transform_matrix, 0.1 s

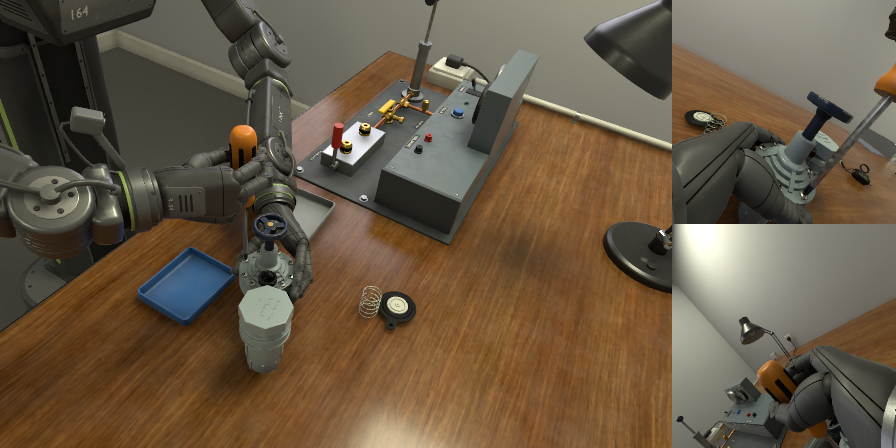R 562 -209 242, -11 99 -12, 99 12 6, 12, tips 14 28 103, 19 53 105, 5 53 105, -8 35 50, -18 33 45. L 601 -223 70, 8 -95 -31, -100 -8 -1, 71, tips 10 1 104, 18 -87 105, 3 -79 107, -11 -79 103, -23 -77 90. Camera 840 -581 566, -29 69 -67, 87 49 12
right matrix: -0.073 0.991 -0.113 0.562 0.112 0.121 0.986 -0.209 0.991 0.059 -0.119 0.242; gripper: 0.012; thumb: 0.014 0.028 0.103; index: 0.019 0.053 0.105; middle: 0.005 0.053 0.105; ring: -0.008 0.035 0.050; little: -0.018 0.033 0.045
left matrix: 0.018 -0.997 0.080 0.601 -0.310 -0.082 -0.947 -0.223 0.951 -0.008 -0.310 0.070; gripper: 0.071; thumb: 0.010 0.001 0.104; index: 0.018 -0.087 0.105; middle: 0.003 -0.079 0.107; ring: -0.011 -0.079 0.103; little: -0.023 -0.077 0.090

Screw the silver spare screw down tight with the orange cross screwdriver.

right matrix: -0.034 0.989 0.145 0.565 0.109 -0.141 0.984 -0.208 0.993 0.049 -0.103 0.242; gripper: 0.000; thumb: 0.014 0.047 0.096; index: 0.018 0.041 0.101; middle: 0.005 0.044 0.101; ring: -0.008 0.035 0.049; little: -0.018 0.034 0.044
left matrix: 0.025 -0.997 0.079 0.601 -0.310 -0.083 -0.947 -0.222 0.950 -0.001 -0.311 0.069; gripper: 0.056; thumb: 0.013 -0.019 0.105; index: 0.016 -0.078 0.107; middle: 0.003 -0.065 0.105; ring: -0.010 -0.078 0.103
